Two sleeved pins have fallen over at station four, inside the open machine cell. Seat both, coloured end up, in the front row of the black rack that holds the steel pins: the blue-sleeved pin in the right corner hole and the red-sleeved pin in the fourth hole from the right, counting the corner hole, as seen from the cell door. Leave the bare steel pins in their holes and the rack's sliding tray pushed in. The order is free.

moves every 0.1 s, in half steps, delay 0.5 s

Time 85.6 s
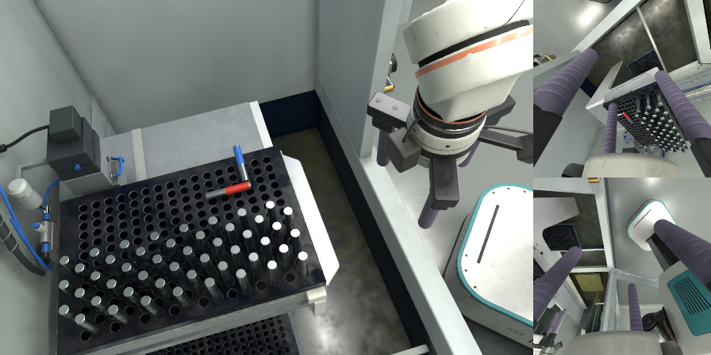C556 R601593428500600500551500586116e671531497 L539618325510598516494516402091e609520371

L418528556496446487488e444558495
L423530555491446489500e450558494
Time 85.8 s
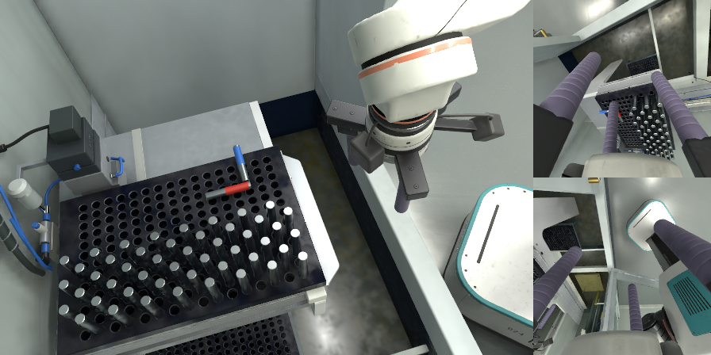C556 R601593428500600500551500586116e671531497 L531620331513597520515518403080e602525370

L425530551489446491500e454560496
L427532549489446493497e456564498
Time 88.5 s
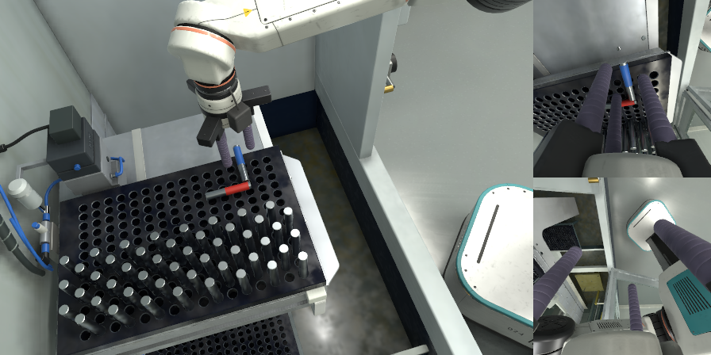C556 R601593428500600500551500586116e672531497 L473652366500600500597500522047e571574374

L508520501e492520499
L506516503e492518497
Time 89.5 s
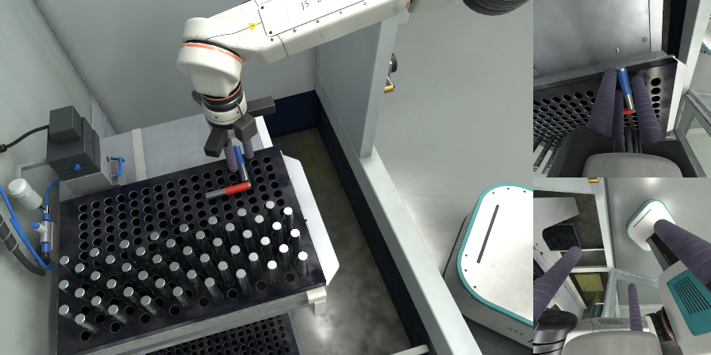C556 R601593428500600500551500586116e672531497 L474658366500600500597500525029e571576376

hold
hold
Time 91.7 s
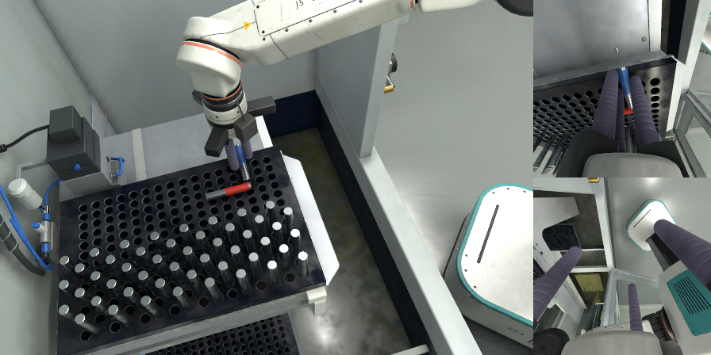C556 R601593428500600500551500586116e671531497 L474658366500600500597500525022e570567364

L520418499497472524500
L516438500498466530500
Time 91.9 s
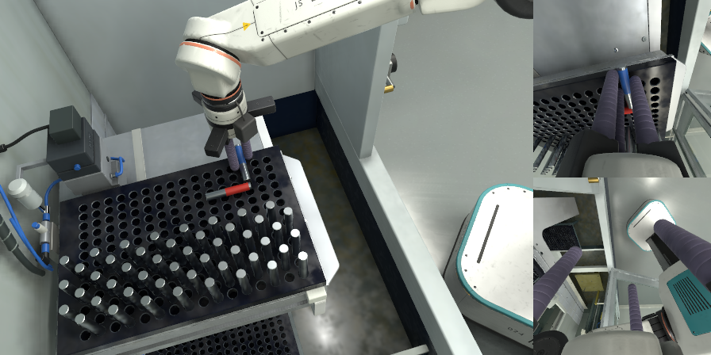C556 R601593428500600500551500586116e671531497 L474657366500600500597500525022e570566363

L510454499500462534500
L508460497501462538500
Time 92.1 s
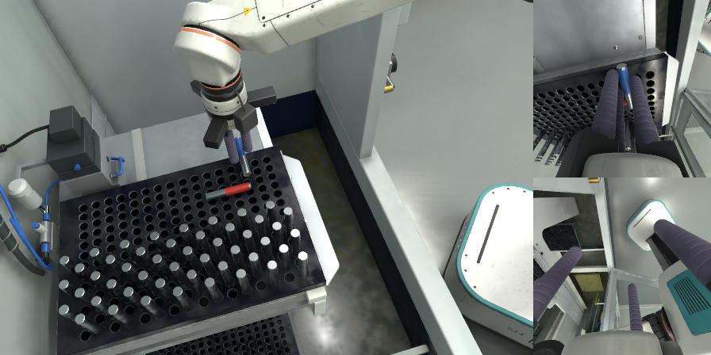C556 R601593428500600500551500586116e672531497 L475649366500600500597500525022e572560363

L508462497503464543500
L510462497502464545500
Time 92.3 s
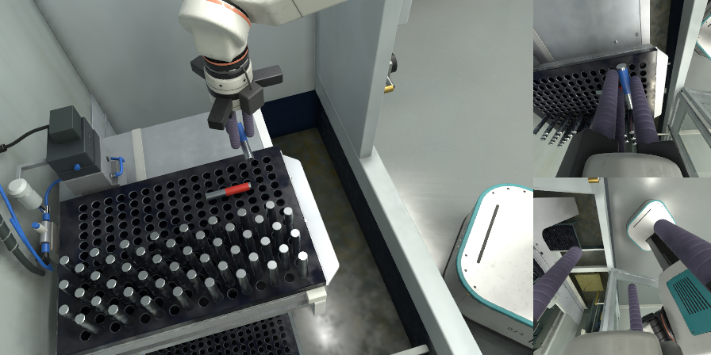C556 R601593428500600500551500586116e672531497 L477639366494600500595506531022e578550365

L512466498504468547500
L510472499508472547500
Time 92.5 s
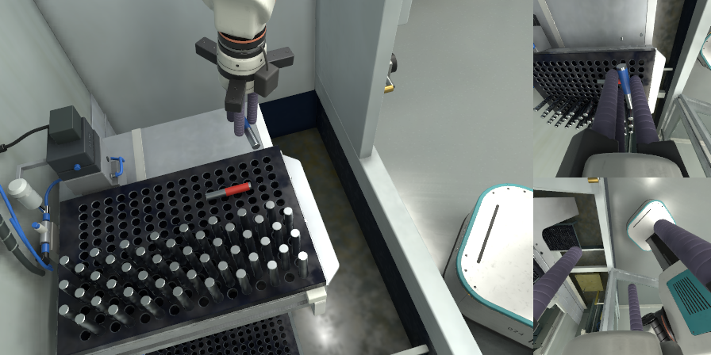C556 R601593428500600500551500586116e672531497 L479632366483598498589516543022e585541370

L508480499509476541500
L506488499509482537500
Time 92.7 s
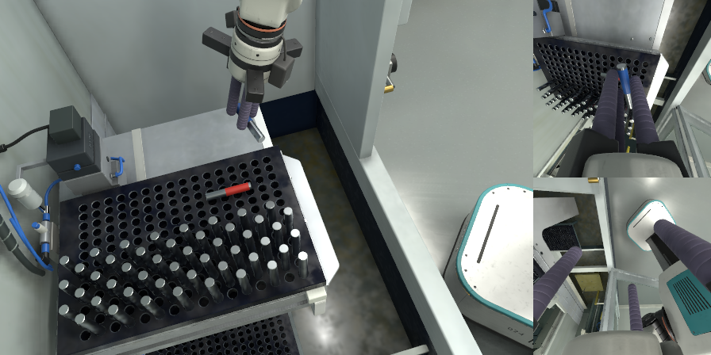C556 R601593428500600500551500586116e671531497 L479628365469595495578528556022e593535375

L506492499512486536500
L506494497512488532500
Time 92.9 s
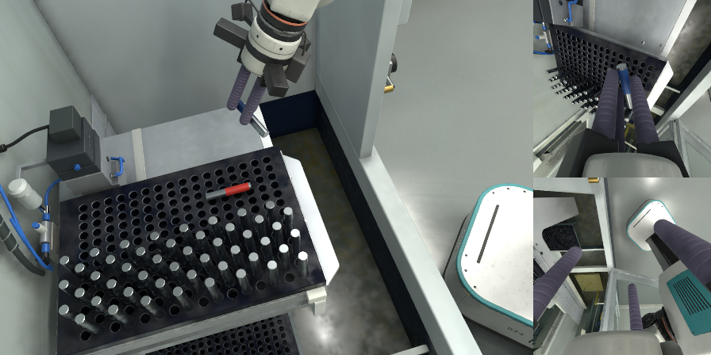C556 R601593428500600500551500586116e671531497 L480624365455589491564539566022e601531382

L507498495513490528500e485472428
L506504497515492526500
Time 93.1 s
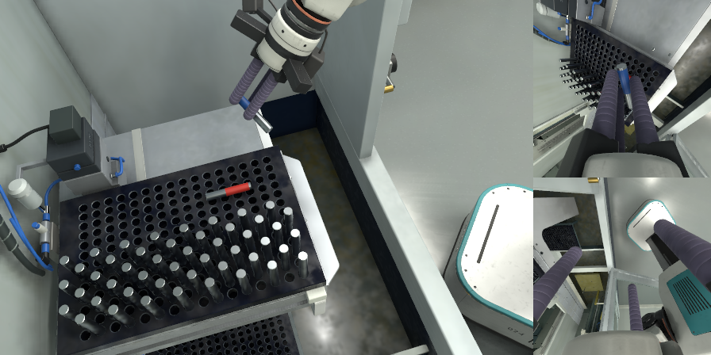C556 R601593428500600500551500586116e671531497 L481621365440579488549547573022e608528387

L506504499515492524500
L506504501515494524500
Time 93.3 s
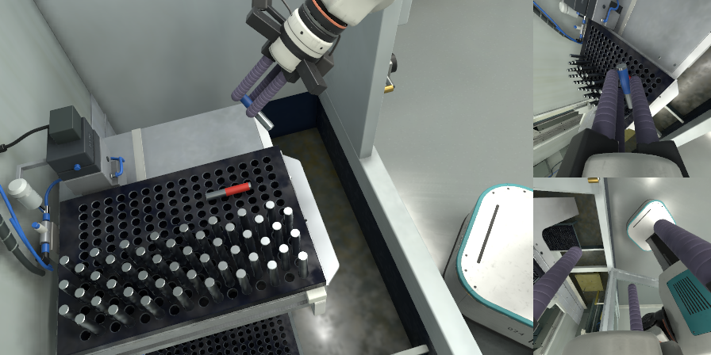C556 R601593428500600500551500586116e671531497 L482620365431571486536551578022e611527388

L506512501521496527500
L506520503527496530500
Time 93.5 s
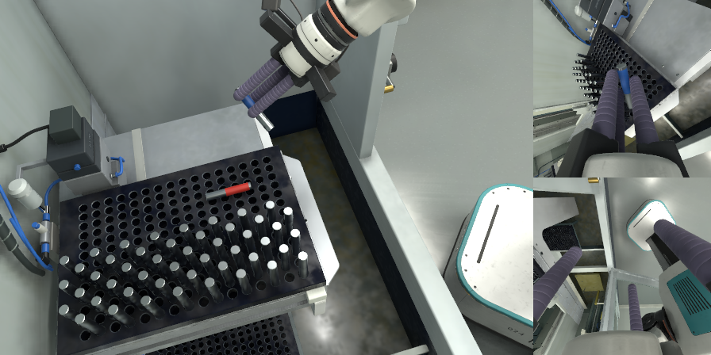C556 R601593428500600500551500586116e671531497 L482620364423562486526551582022e612523383

L506526501530498530500
L506540501539498529500e433550439
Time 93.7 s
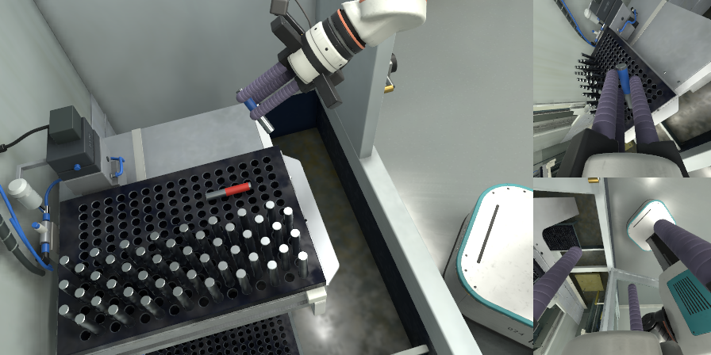C556 R601593428500600500551500586116e671531497 L483620364418555486518548586022e610520372

L506554503547500528500e424568444
L506560501541502523500e429572459
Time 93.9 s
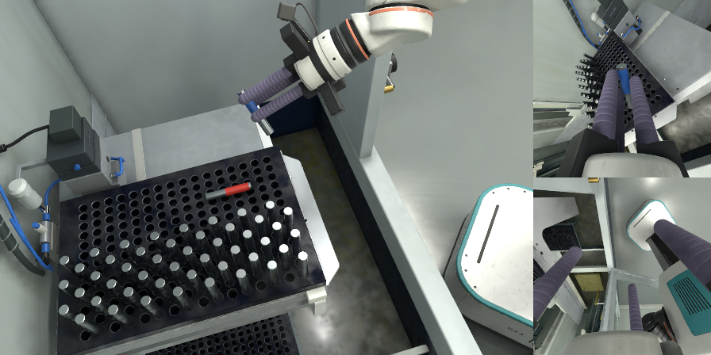C556 R601593428500600500551500586116e671531497 L483621364414549487512545589022e607519364

L504554499527502513500
L504538500513502508500
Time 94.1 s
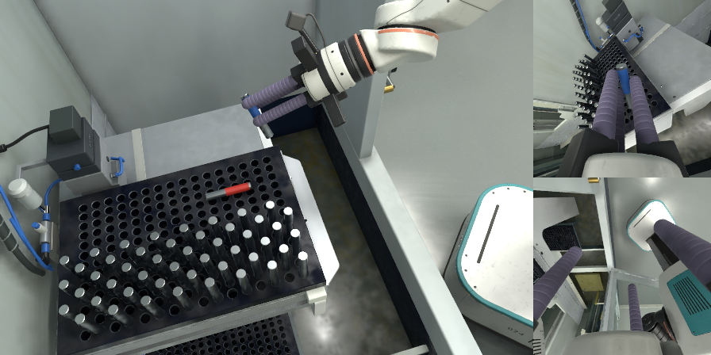C556 R601593428500600500551500586116e671531497 L483624364409540490506537593022e602521354

R506498503 L504520502506500503500
L504508500502500500500
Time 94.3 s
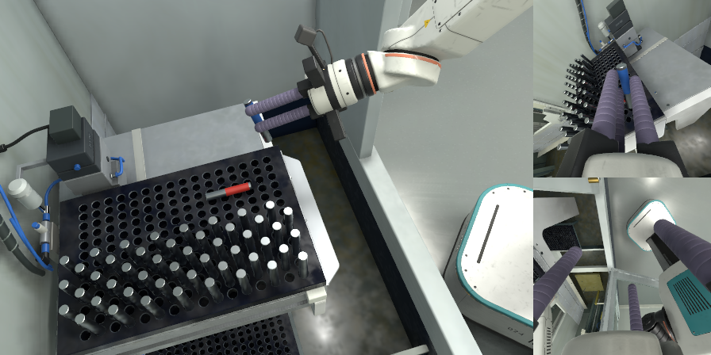C556 R601593428500600500551500586116e671531497 L484628364405532494502523597022e595526347

hold
hold
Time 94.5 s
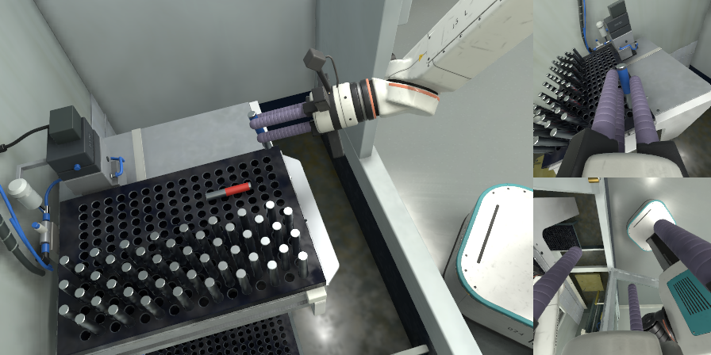C556 R601593428500600500551500586116e671531497 L484635364403524499501507600022e587533342

hold
hold
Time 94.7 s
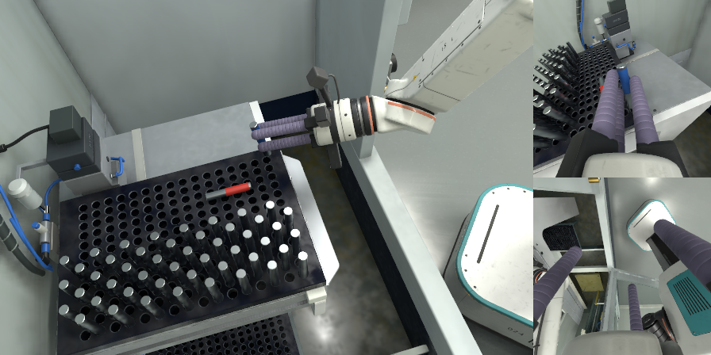C556 R601593428500600500551500586116e671531497 L484640364402521501501501600022e583538341

hold
L502496502
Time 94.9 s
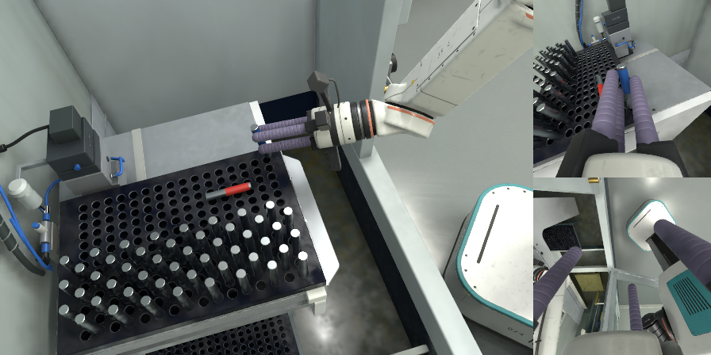C556 R601593428500600500551500586116e672531497 L484641364402521501501500600022e583539341

hold
hold
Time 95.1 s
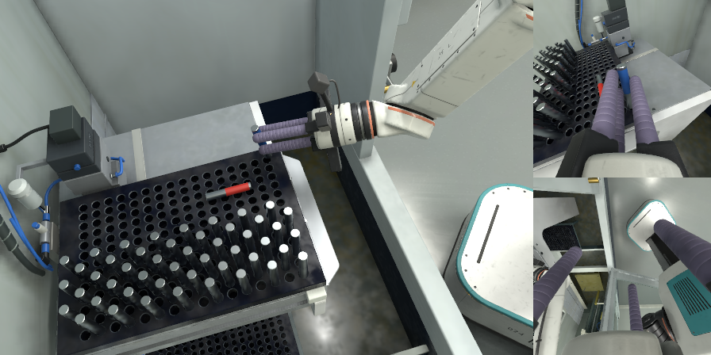C556 R601593428500600500551500586116e672531497 L484641364402521501501500600022e583539340

hold
L502502500
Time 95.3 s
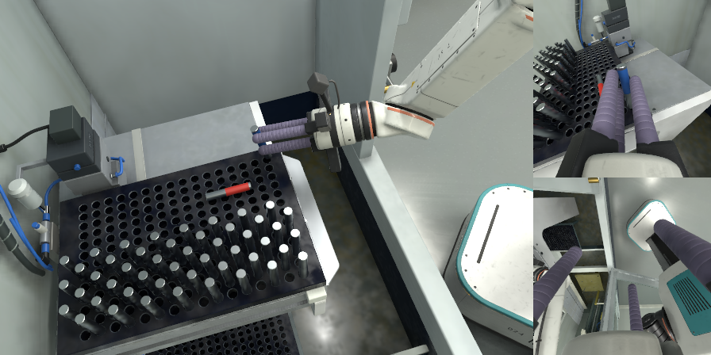C556 R601593428500600500551500586116e671531497 L484642364402521501501500600022e583539340

L502506500
L502508500
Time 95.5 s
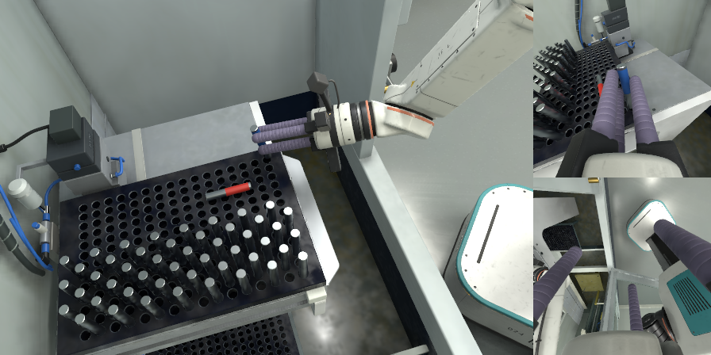C556 R601593428500600500551500586116e671531497 L484641364402521501501500600022e582539340

L502506500
L504504502
L504504502
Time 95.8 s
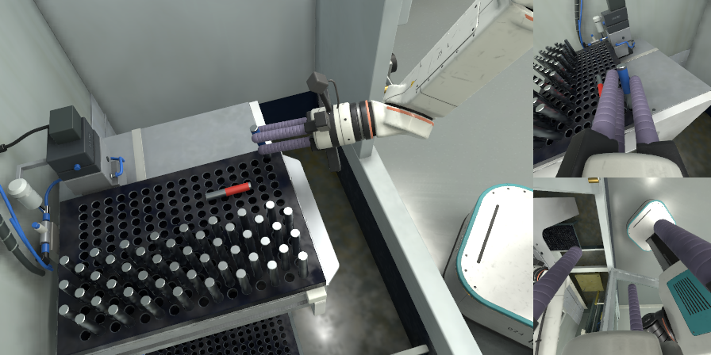C556 R601593428500600500551500586116e671531497 L484642364402521501501500600022e582539341

L502502500
L498500500
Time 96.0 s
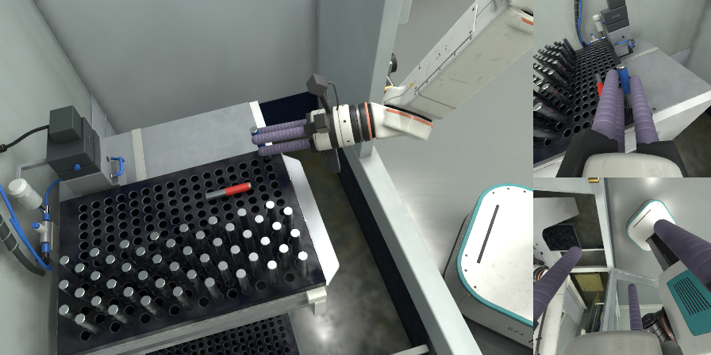C556 R601593428500600500551500586116e671531497 L484643364402521501501500600022e582540341

L498502500500500502500
L502500500501500506500
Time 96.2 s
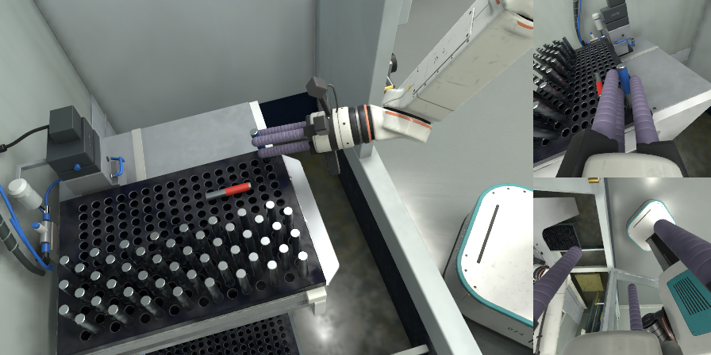C556 R601593428500600500551500586116e671531497 L483644364402521501501500600022e581541341

L506498501500500514500
L510498501499500520500e480530544
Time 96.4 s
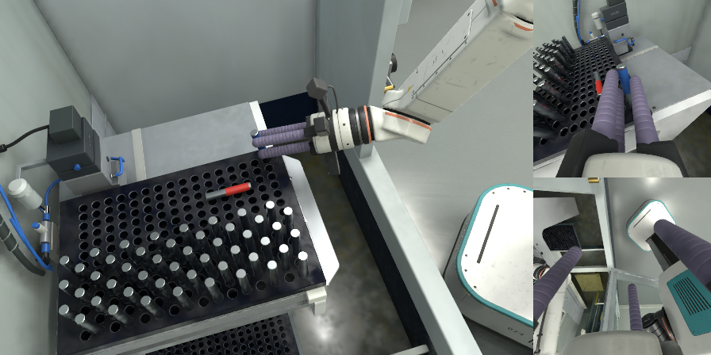C556 R601593428500600500551500586116e671531497 L483645364402521501501500600022e581541341

L508498501500500516500
hold
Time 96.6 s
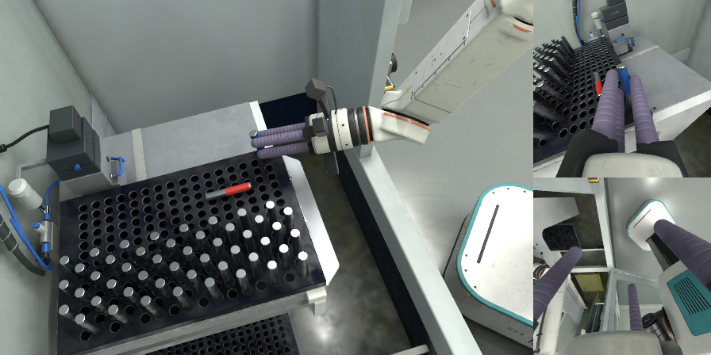C556 R601593428500600500551500586116e671531497 L483645364402521501501500600022e580542341

hold
hold
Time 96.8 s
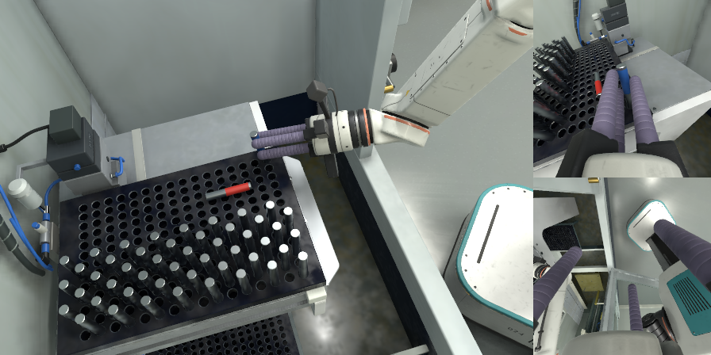C556 R601593428500600500551500586116e671531497 L483645364402518501501500600022e580543342

L506496501501498510500
L510496501500498518500
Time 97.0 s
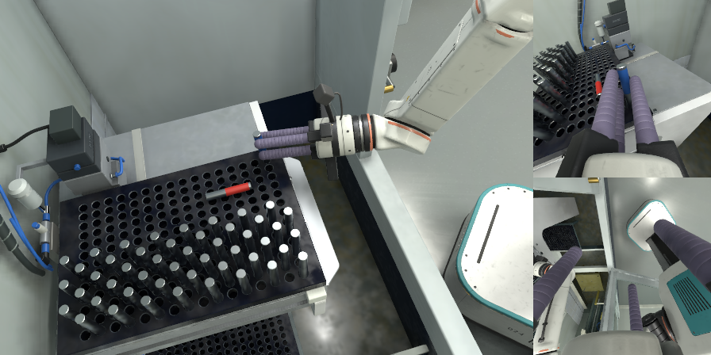C556 R601593428500600500551500586116e671531497 L484646364401511501501500600022e578545346

L510502501500500514500
L508504501501500508500
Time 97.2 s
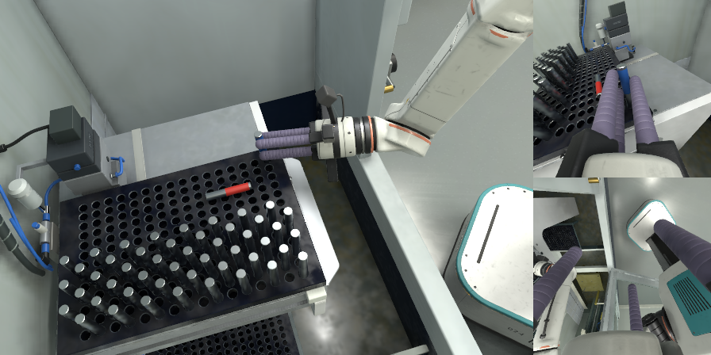C556 R601593428500600500551500586116e671531497 L484646364401510501501500600022e577546347

L506506501
L504504500500500502500
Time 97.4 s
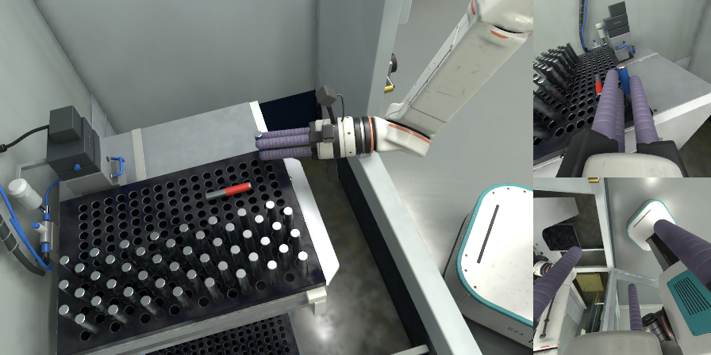C556 R601593428500600500551500586116e671531497 L484645364400509501501500600022e577546347

L502502500
hold
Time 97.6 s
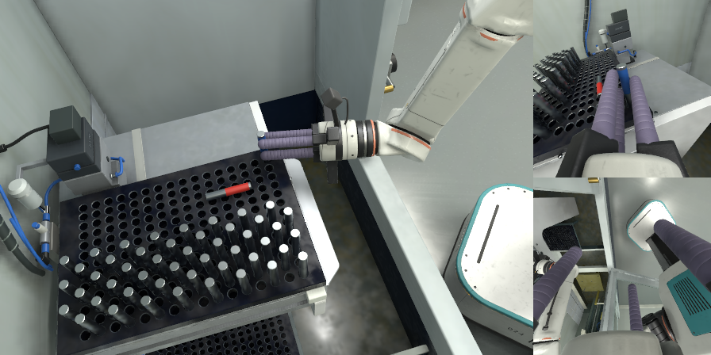C556 R601593428500600500551500586116e671531497 L485646364400502501501500600022e576549351

L504502500
hold
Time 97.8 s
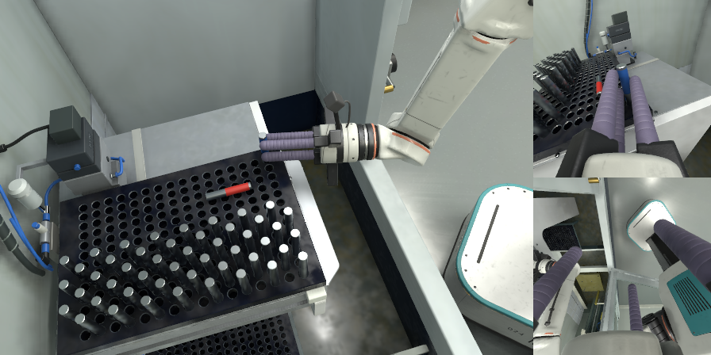C556 R601593428500600500551500586116e671531497 L486647364400500501501500600022e575551353

hold
L502498500500500500500
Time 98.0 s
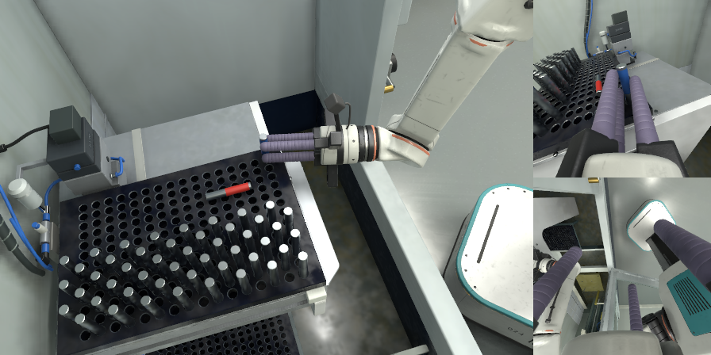C556 R601593428500600500551500586116e671531497 L486647364400500501501500600022e574552354

hold
hold
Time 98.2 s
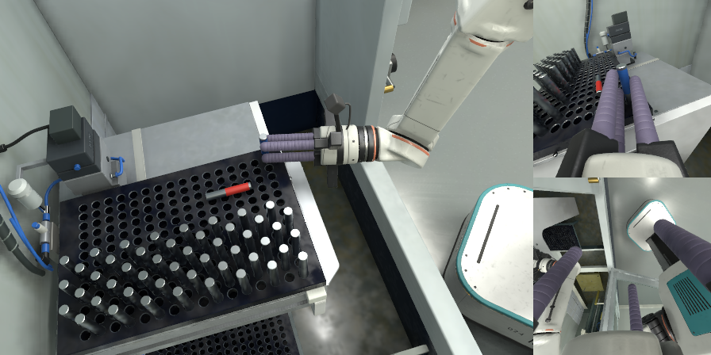C556 R601593428500600500551500586116e671531497 L486647364400499501501500600022e574553354

hold
L504496500
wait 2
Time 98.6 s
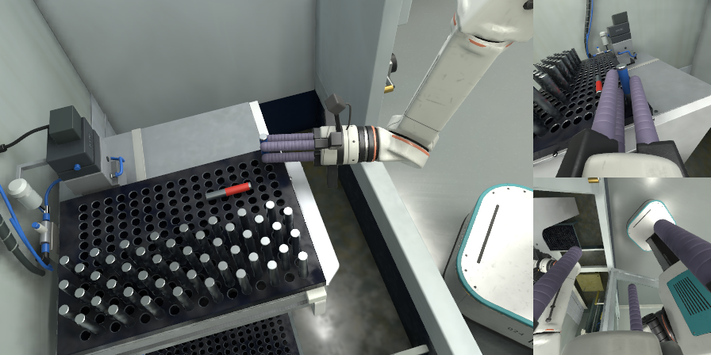C556 R601593428500600500551500586116e671531497 L486647364400499501501500600022e574553354

hold
L502496500500500500514
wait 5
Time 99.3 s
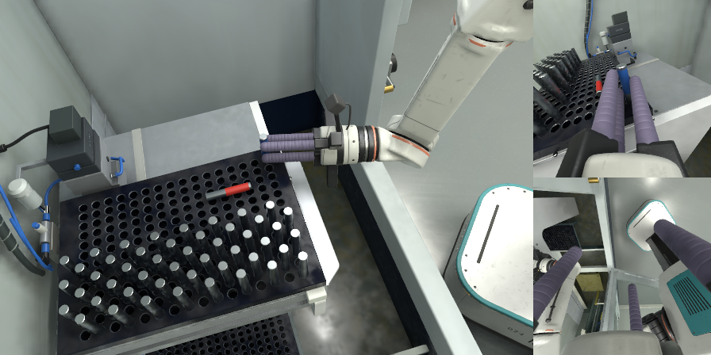C556 R601593428500600500551500586116e671531497 L486647364400499501501500600022e574553354

L510496501
L518494500496500500500
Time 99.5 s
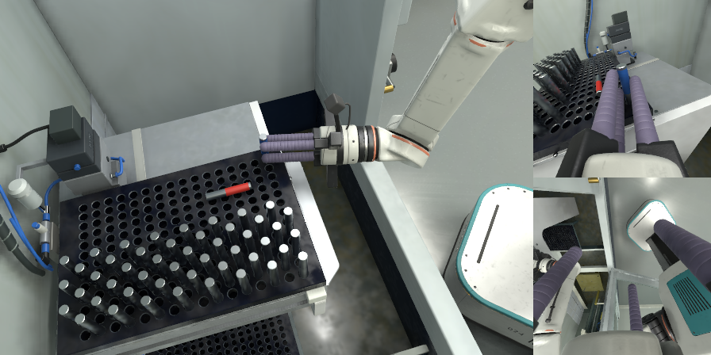C556 R601593428500600500551500586116e671531497 L486647364400500501501500600026e574553353

L523486497478500495500
L525480495461498489500
L519482496450500484500
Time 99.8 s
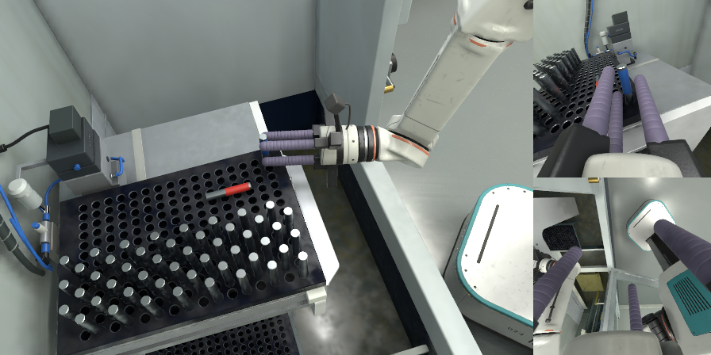C556 R601593428500600500551500586116e671531497 L486647364400499501501500600036e574552353

L511486495442502479500e535456529
L503490492443504475500e539454525
